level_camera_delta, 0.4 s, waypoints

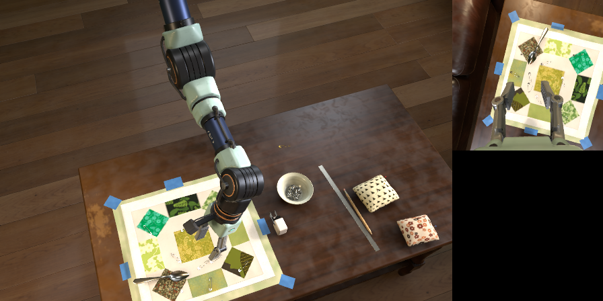R -43 995 385, -33 91 -23, -57 0 82, 51. Base. Camera 1144, 0 83 55, 100 0 0

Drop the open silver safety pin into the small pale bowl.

R500598500500500500500 B500500500
